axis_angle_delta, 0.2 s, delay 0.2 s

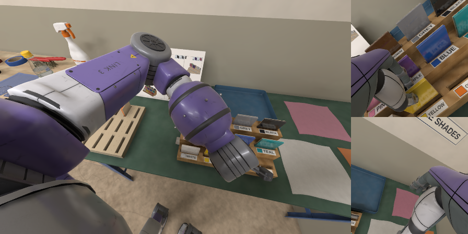R 502 -288 542, 0 0 -100, 100 0 0, 96, tips 15 -12 123, 21 106 124, 4 106 125, -13 107 122. L 369 -23 120, 2 0 -100, -99 -16 -2, 3, tips 16 -36 124, 20 -54 126, 4 -53 125, -12 -50 121. Base. Head 28 52. Camera 137 35 544, 54 29 -79, 47 -88 0

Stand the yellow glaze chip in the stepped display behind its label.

right position: 0.0 0.0 -0.1
left position: 0.1 0.0 -0.4; rotation: -0.41 0.91 0.02 0.8; gripper: 0.0; thumb: 0.0 -1.9 -0.7; index: -0.1 1.4 -0.6; middle: 0.1 0.3 -0.2; ring: 0.0 0.3 -0.1
base: 0.0 0.0 0.0
head: -0.1 0.0
